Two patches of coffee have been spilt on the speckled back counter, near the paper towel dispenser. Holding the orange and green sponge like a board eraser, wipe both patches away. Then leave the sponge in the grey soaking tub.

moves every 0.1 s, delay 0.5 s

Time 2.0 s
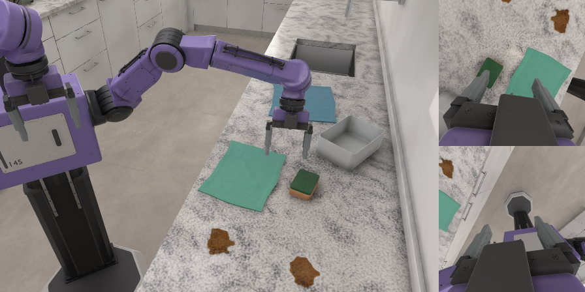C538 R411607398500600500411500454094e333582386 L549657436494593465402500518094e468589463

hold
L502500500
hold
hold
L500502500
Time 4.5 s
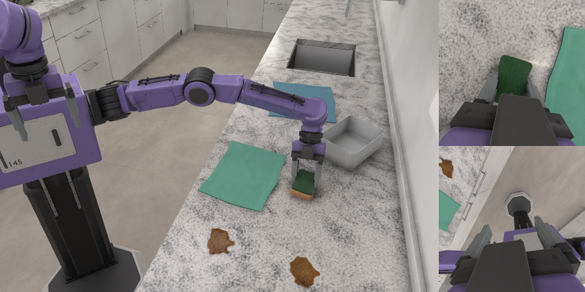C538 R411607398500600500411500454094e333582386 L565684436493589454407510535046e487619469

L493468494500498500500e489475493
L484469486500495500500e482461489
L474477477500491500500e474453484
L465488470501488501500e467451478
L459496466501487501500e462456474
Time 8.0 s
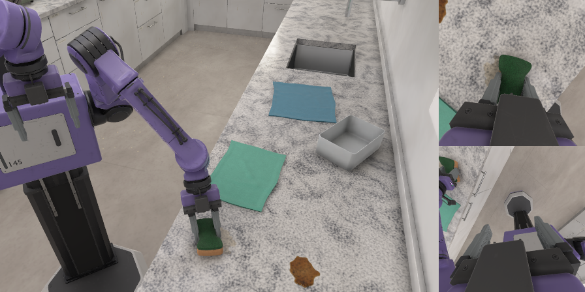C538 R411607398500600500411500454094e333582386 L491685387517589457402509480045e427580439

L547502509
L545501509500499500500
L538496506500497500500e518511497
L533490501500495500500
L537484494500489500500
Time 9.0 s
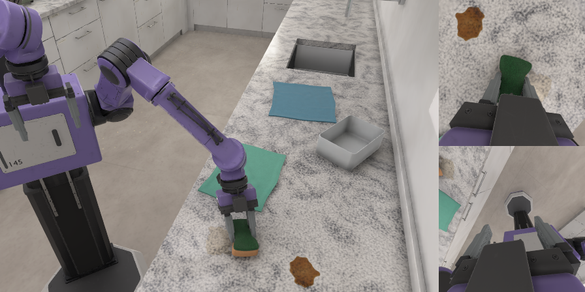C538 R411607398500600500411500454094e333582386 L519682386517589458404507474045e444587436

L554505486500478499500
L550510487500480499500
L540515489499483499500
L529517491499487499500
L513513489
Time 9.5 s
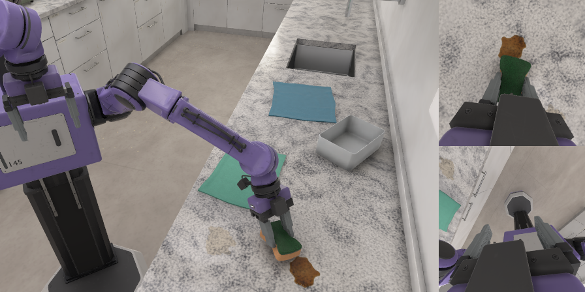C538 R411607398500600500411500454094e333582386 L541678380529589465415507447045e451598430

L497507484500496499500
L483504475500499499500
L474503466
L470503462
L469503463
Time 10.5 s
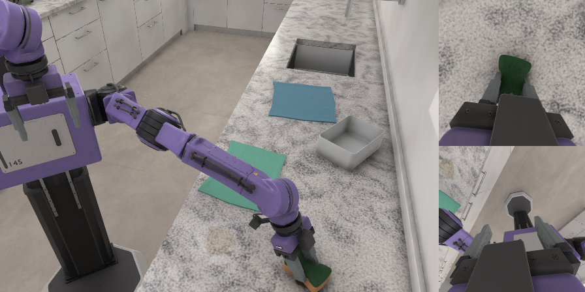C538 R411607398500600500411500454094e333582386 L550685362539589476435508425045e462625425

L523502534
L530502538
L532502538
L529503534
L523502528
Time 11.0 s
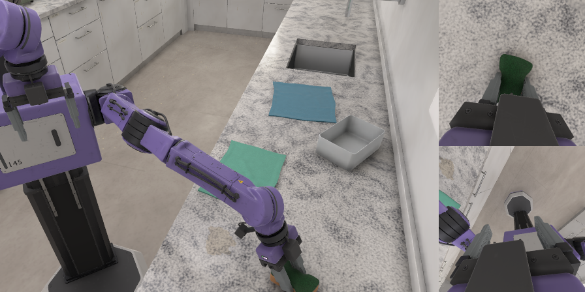C538 R411607398500600500411500454094e333582386 L543685358539589475434508425045e455623420

L514502517
L507502508
hold
L501502502
hold
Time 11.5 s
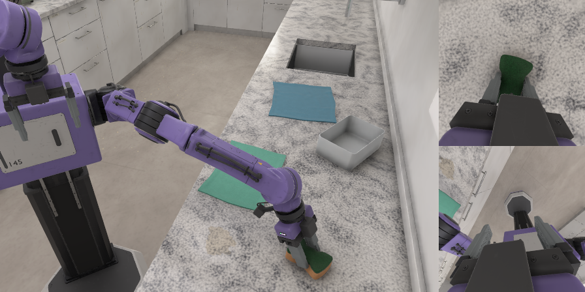C538 R411607398500600500411500454094e333582386 L557685375538589475434507425045e463620426

hold
L504489507500499500500e498496500
L508477514500499499500
L514469527500498497500
L519470539500496495500
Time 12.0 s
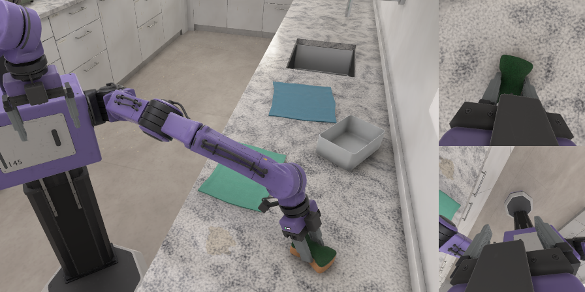C538 R411607398500600500411500454094e333582386 L558685376539589475434507425045e464620427

L524473549500495493500
L527476554500495493500
L529478556500495493500
L529479556500495493500
L528479555500495493500e508488517
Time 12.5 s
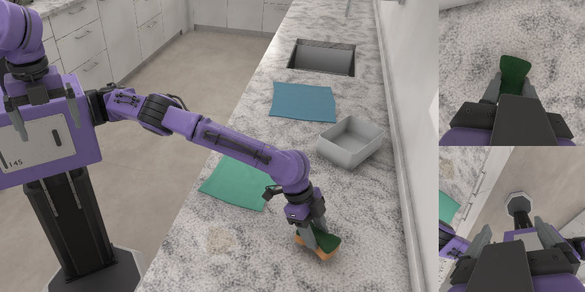C538 R411607398500600500411500454094e333582386 L562677383541588476436509424045e463616428

L527479555500495493500e509491517
L528478555500496493500e510493519
L528479556501496493500e512493522
L529482557501495493500e514496524
L529485557501495493500e515499525
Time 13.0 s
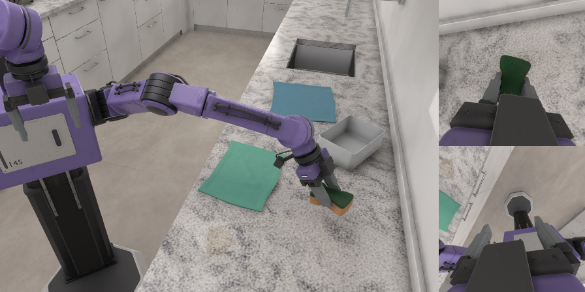C538 R411607398500600500411500454094e333582386 L577665411554582479445516418045e466605437

L529488557501495492500e516502525
L529490558501496492500e517505526
L529494558501496492500e518509528
L529498559501495492500
L529500558501495493500
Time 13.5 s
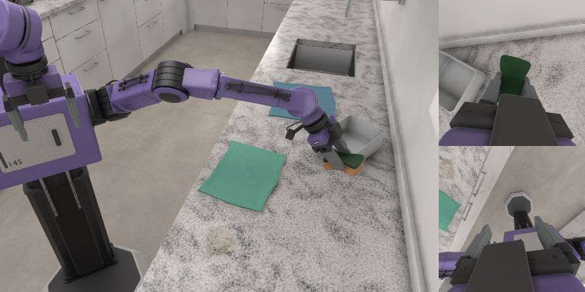C538 R411607398500600500411500454094e333582386 L589656434563576483452521415045e471602445

L528501557502496493500
L526501552502496493500
L522501545502497494500
L517501534501497495500
L513500525501498496500
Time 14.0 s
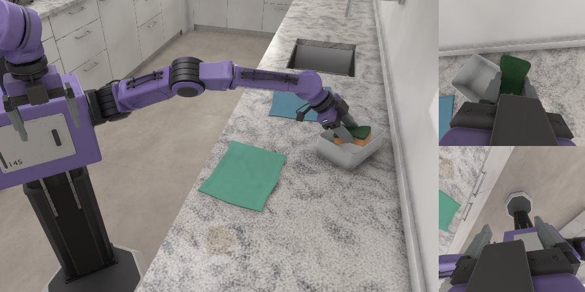C538 R411607398500600500411500454094e333582386 L604653464573568490462528412045e481607462

L507499514
L503499506
hold
hold
hold
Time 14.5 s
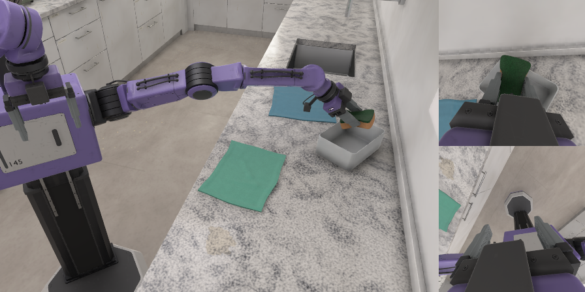C538 R411607398500600500411500454094e333582386 L614654484578562495468533411045e488618475

L500512500
L500524500500501500500
L500534500
L500536500
L500535500
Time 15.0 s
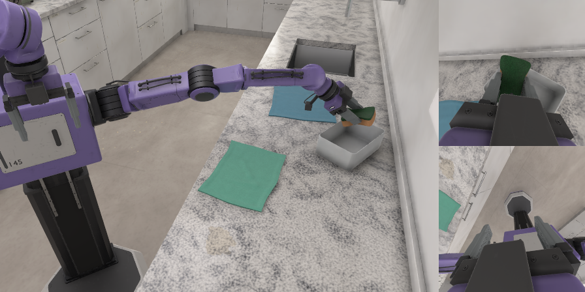C538 R411607398500600500411500454094e333582386 L615654486579561496469534411045e488619477

L499532500
L499525500
L499518500
L499510500
hold
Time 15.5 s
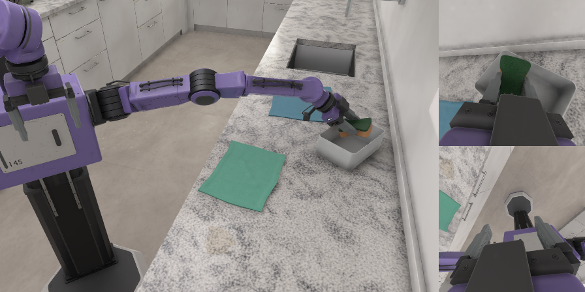C538 R411607398500600500411500454094e333582386 L615668486579561495468534411045e489624476

hold
hold
hold
L500499500
L500499500500500500540
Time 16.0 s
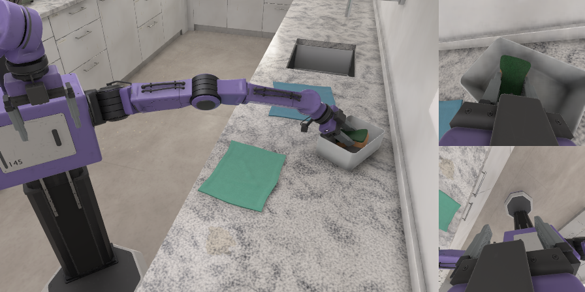C538 R411607398500600500411500454094e333582386 L615677486579561495468534411045e490627477

L500499500500500500540
L500499500500500500538
hold
hold
hold
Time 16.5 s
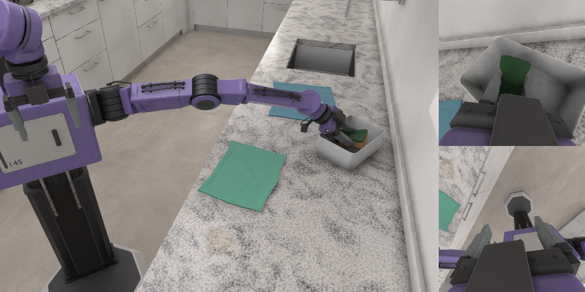C538 R411607398500600500411500454094e333582386 L615676486579561495468534411056e490627477

L499495500
L499487500
L500476499
L500466499e496488497
L498459500e496484495
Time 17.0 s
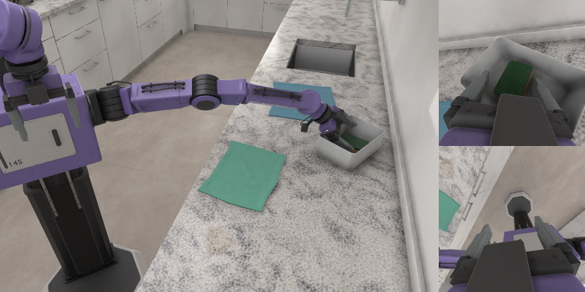C538 R411607398500600500411500454094e333582386 L615676486579561495468534411094e490627477

L495457500
L486460499
L474466499
L464471499
L461476499
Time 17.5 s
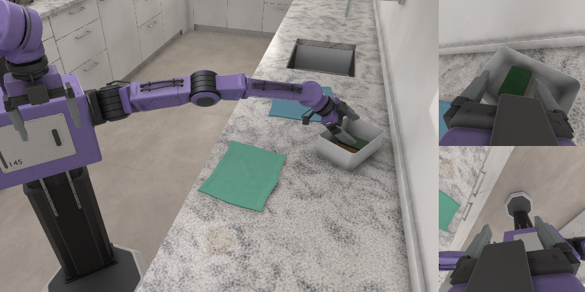C538 R411607398500600500411500454094e333582386 L615667486579561495468534411094e489624476

L464481499
L471487500
L481493500
L491498500
hold
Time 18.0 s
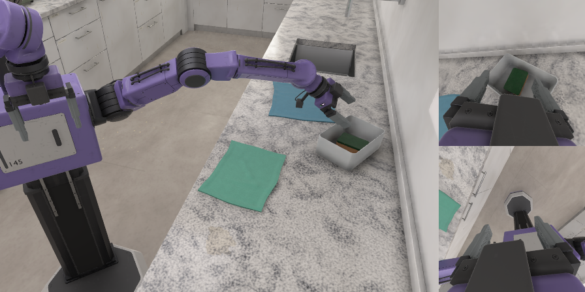C538 R411607398500600500411500454094e333582386 L603649485579561495468534411094e479600471

L499500499500500500500
hold
hold
hold
L500500500
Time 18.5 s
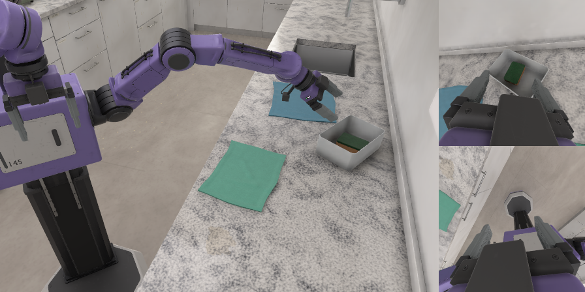C538 R411607398500600500411500454094e333582386 L595645485579561495468534411094e472591470

hold
hold
hold
hold
hold
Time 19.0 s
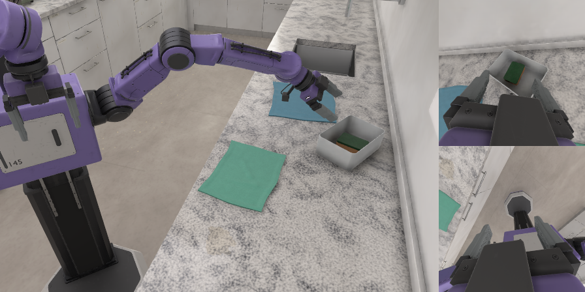C538 R411607398500600500411500454094e333582386 L595645485579561495469534411094e472591470

hold
hold
hold
hold
hold
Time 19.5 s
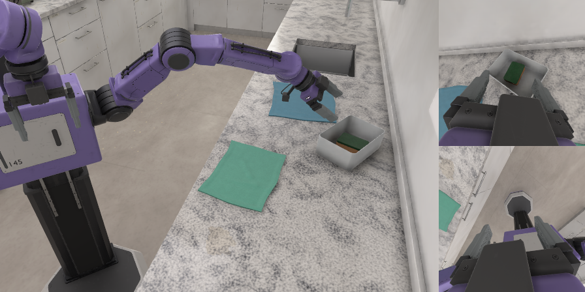C538 R411607398500600500411500454094e333582386 L595645485579561495468534411094e472591470

hold
hold
hold
hold
hold
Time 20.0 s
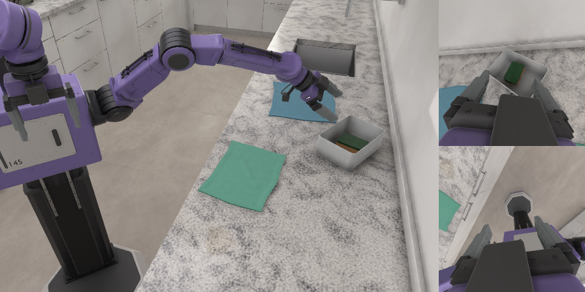C538 R411607398500600500411500454094e333582386 L595645485579561495468534411094e472591470

hold
hold
hold
hold
hold
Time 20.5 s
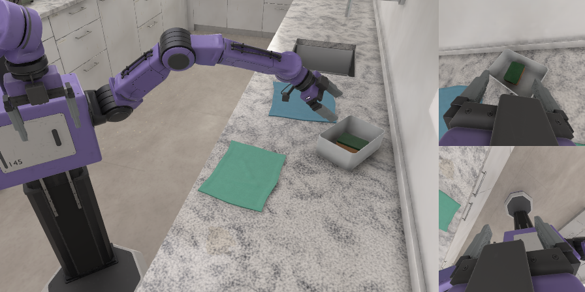C538 R411607398500600500411500454094e333582386 L595645485579561495468534411094e472591470

done
